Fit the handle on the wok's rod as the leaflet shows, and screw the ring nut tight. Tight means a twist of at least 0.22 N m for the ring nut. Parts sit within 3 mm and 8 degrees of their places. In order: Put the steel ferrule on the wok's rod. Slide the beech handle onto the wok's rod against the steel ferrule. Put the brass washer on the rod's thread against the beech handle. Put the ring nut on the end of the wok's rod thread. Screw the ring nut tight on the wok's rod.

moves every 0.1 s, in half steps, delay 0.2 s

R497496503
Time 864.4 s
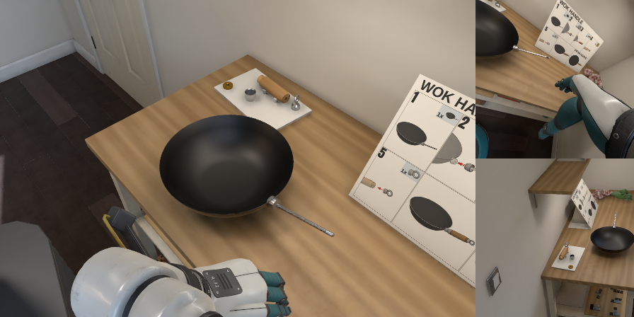C547 R493634301500600500588500548096t515488623i521606624m504606625r487607622l472604602e472639233

hold
R498496507503500501500
R500496513507500502500
R502496520512500505500
R505494528517500507500
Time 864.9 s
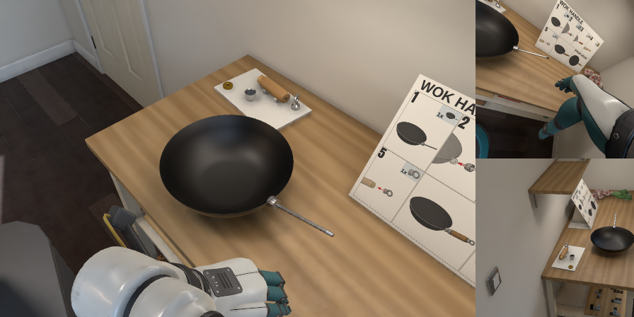C547 R493634302499600501588500548096t515488623i521606624m504606625r487607622l472604602e472640233

R505492536523500512500
R508490544528502514500
R510488551533502517500
R512484557538504519500
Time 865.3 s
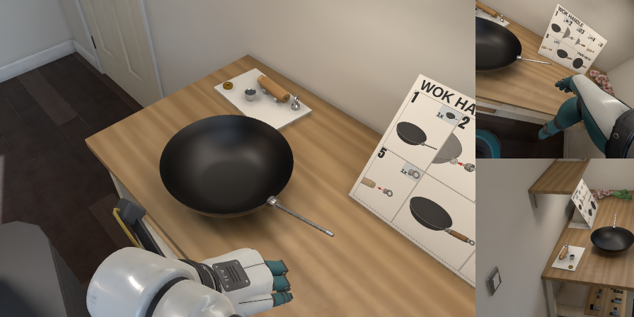C547 R494633306495599511588499548096t515488623i521606624m504606625r487607622l472604602e471641234

R514480563543504524500
R517474566547506529500
R521470567552508532500
R528464567555512535500
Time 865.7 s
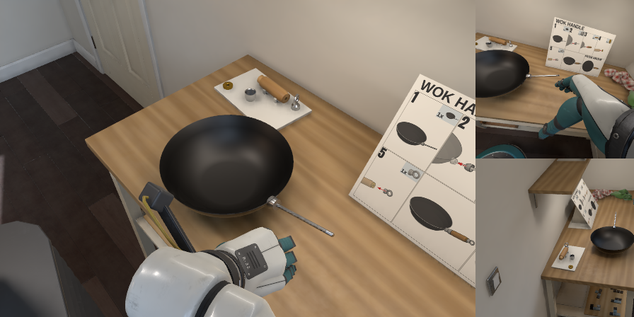C547 R496631317483592534589500546096t515488623i521606624m504606625r487607622l472604602e471644238

R535460564561514539500
R544456559563516545500
R553454554566520550500
R565454546570522555500
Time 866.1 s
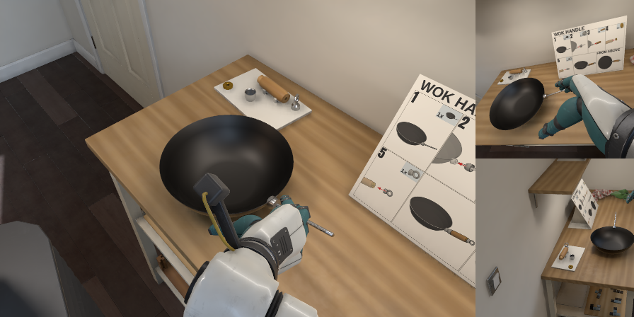C547 R501624331467568565591505541096t515488623i521606624m504606625r487607622l472604602e470649243

R577458536571526559500
R591466523573528563500
R606476510573532569500
R619494498574534573500
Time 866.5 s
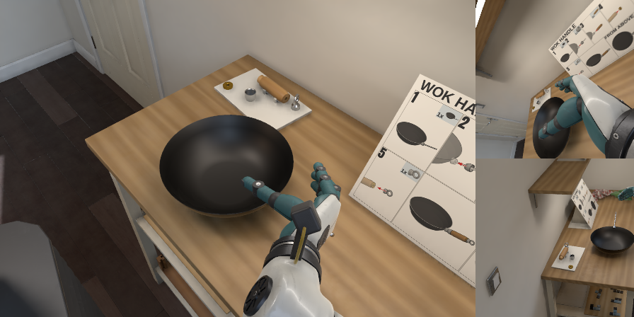C547 R514614341461519590591521535096t515488623i521606624m504606625r487607622l472604602e468654250

R629516484574538575500
R630534473575540577500
R621532463579538577500
R602514463586534573500
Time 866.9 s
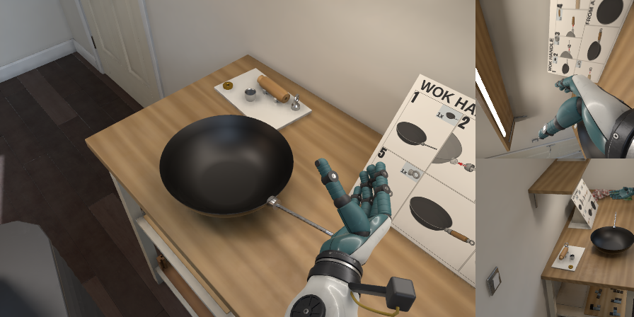C547 R537610341487461591582547532096t515488623i521606624m504606625r487607622l472604602e464660257

R583494463593530569500
R570488463597528568500
R561498461601526566500
R553518462603524566500
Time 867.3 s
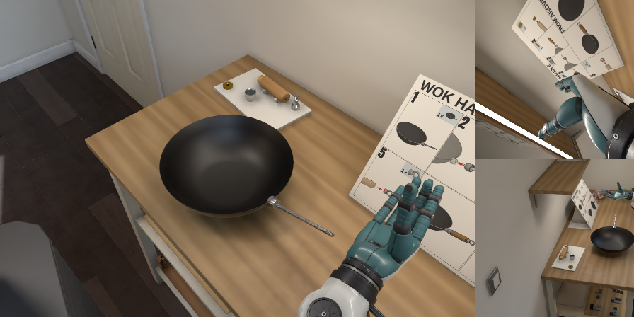C547 R560612333533424555563562548096t515488623i521606624m504606625r487607622l472604602e461664268

R543538470600520564500
R535556478598520563500
R527564487594520562500
R524562496586522559500
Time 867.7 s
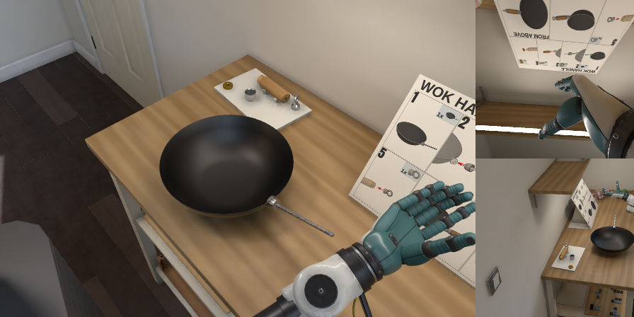C547 R575618322575435489547541579096t515488623i521606624m504606625r487607622l472604602e458665282

R523558512573518557500
R521550525559514553500
R513548540548506552500
R504544551541502550500
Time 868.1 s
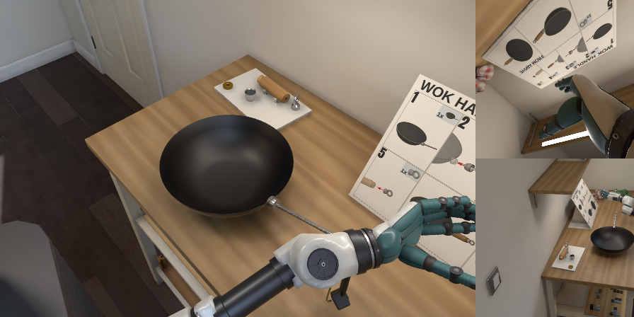C547 R581633321588483456547514587096t515488623i521606624m504606625r487607622l472604602e458662294

R493542563535498550500
R485540572532494548500
R478536576527490546500
R472530576524488543500
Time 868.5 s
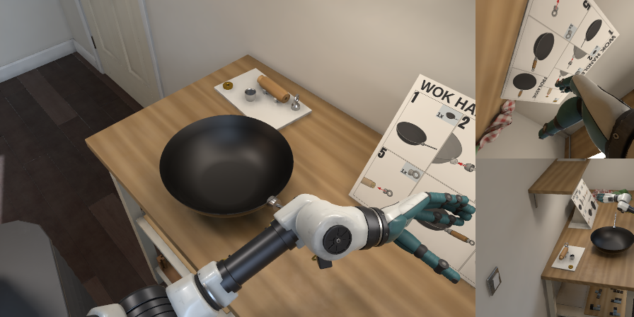C547 R582644331586524455545506589096t515488623i521606624m504606625r487607622l472604602e460655303

R466524578521488539500
R463518575518486536500
R462512571514486531500
R463508562513486527500
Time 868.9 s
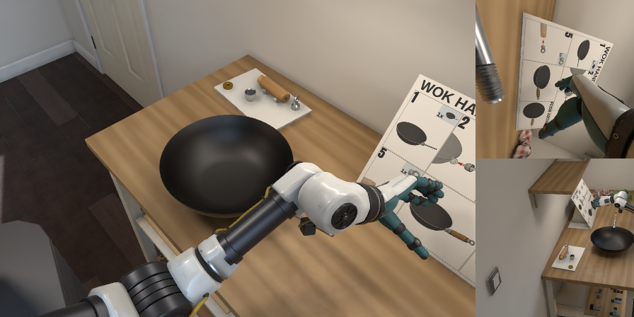C547 R576652346578553468537503593096t515488623i521606624m504606625r487607622l472604602e462648310

R465504555512488524500
R468502546509488520500
R472498538507490517500
R479498528504492511500
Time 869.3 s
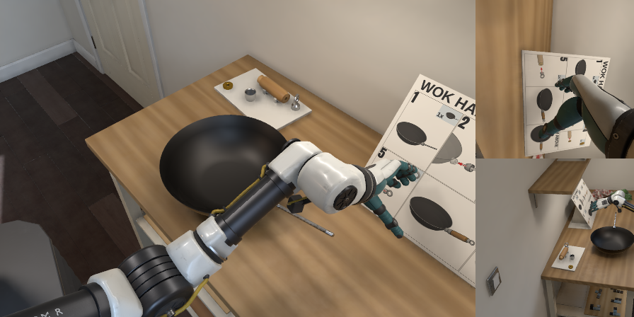C547 R570655358570569479528501596096t515488623i521606624m504606625r487607622l472604602e462644314

R485498519502496508500
R490498509501498504500
hold
hold
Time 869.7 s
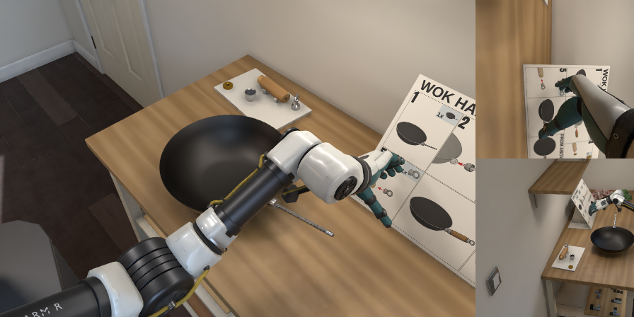C547 R566655363565574484524500597096t515488623i521606624m504606625r487607622l472604602e463641316

hold
hold
hold
R496494501
R494492502
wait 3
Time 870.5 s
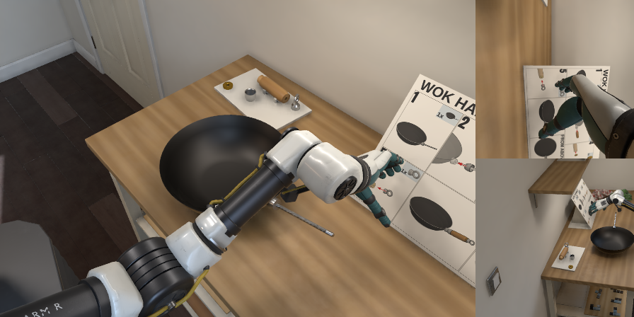C547 R566655363565574484523500597096t515488623i521606624m504606625r487607622l472604602e463642317

B500502502
B501509512
B503520528
B504532544
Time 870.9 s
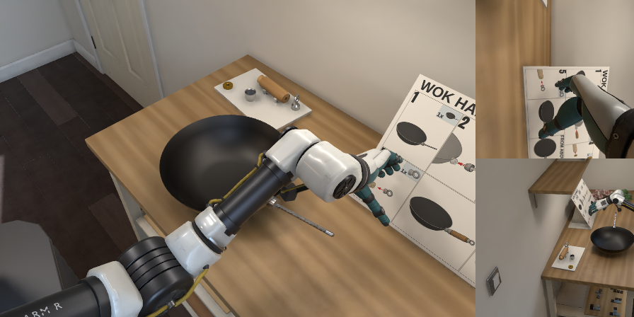C547 R565655364565574484523500597096t515488623i521606624m504606625r487607622l472604602e462642317

B505542557
B505550568
R496494499 B506554574
B505554574
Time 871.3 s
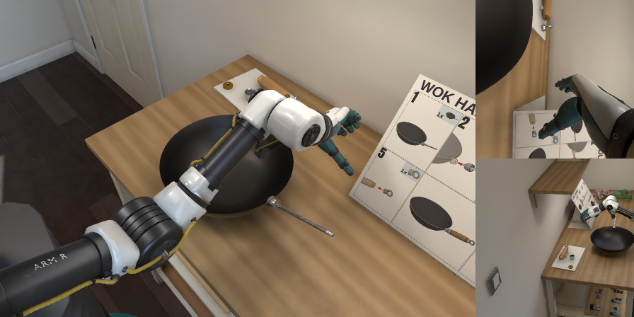C547 R550655401566574493510500600096t515488623i521606624m504606625r487607622l472604602e456641337

B505552571
B504546563
B504537551
B503526537
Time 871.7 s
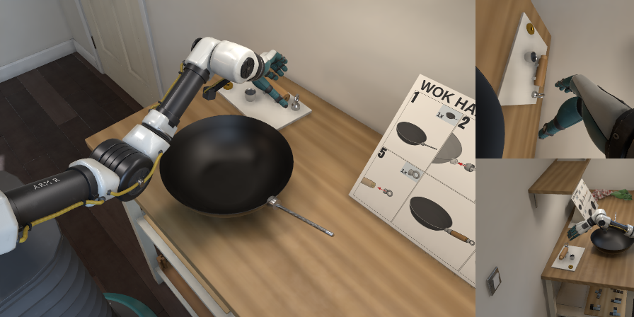C547 R522655448567574505492500600096t515488623i521606624m504606625r487607622l472604602e439642371

B502514520
hold
hold
hold
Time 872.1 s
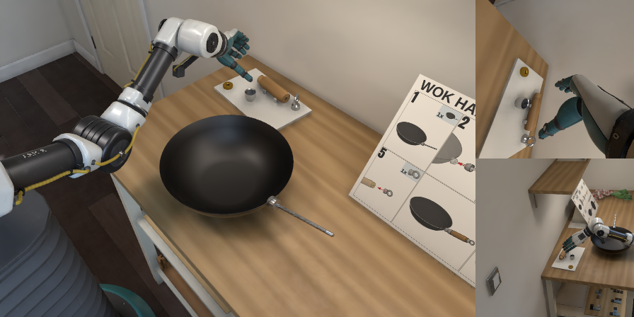C547 R500655475566574513480501598096t515488623i521606624m504606625r487607622l472604602e427642388

hold
hold
hold
hold
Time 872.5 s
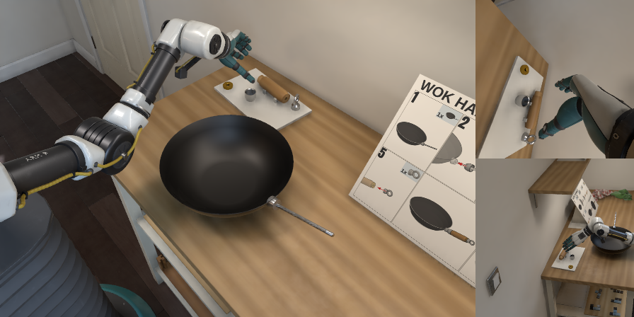C547 R501655474566574513481500598096t515488623i521606624m504606625r487607622l472604602e427642388

hold
R497498499t500501500i500499500m500499500r500499500l500499500
R497506499t500511501i500488501m500488500r500488500l500491505
R497518499i500487501
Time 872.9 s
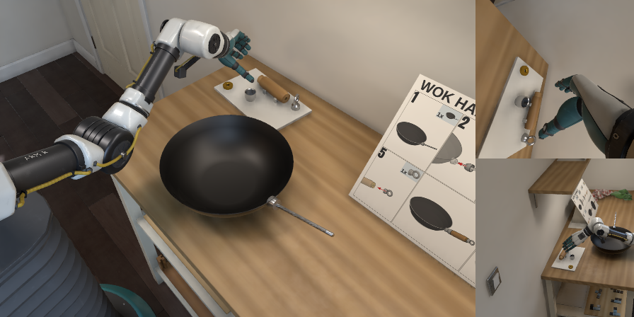C547 R501655474566574513480500598096t515488623i521606624m504606625r487607622l472604602e427642388

R499536498t500515501i500486501m500488500r500489500
R501548496t500513500i500488500m500488500r500488500l501490504
R503546495t500513500i500489500m500488500r500488500l501489502
R501532496t500504500i500499500m500499500r500493500l500493502
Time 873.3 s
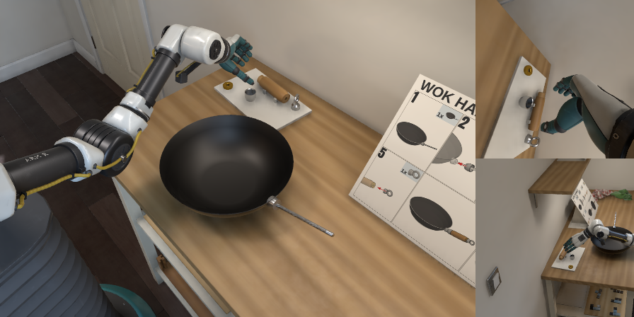C547 R501660474566574513481500598075t515502624i521591626m504593625r488594622l472595607e427643387

R499514498t500514499i500494499m500497499r500495500l500495500
Rt500504500i500497500m500498500
Rt501515498i500490499m500493499
Rt500499500i500499500m500499500
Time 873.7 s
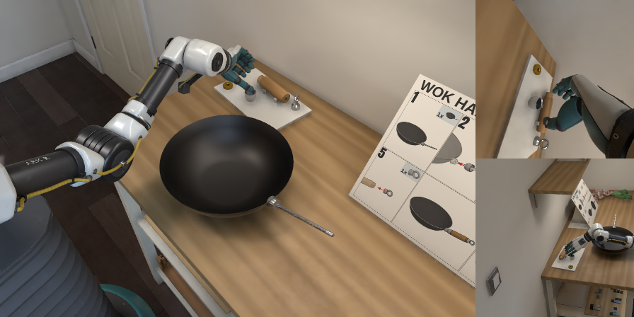C547 R502666473566574513481500598055t515514624i521582625m504586625r488584622l472585609e426645386

Rt500495500i500502500m500498500
R499500498
R502510499
R502524499
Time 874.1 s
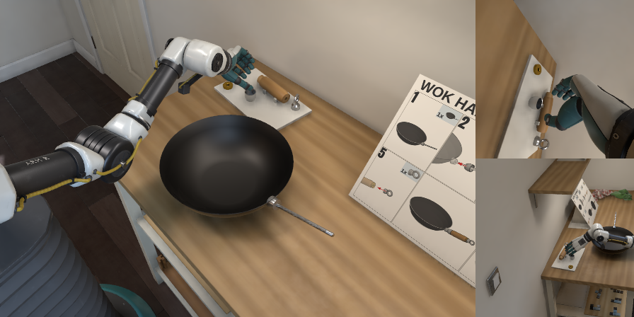C547 R502666473566574513481500598050t515516624i521580625m504582625r488582622l473584609e426645386

R502538499500502500500
R499544498
R499538498
R497526499
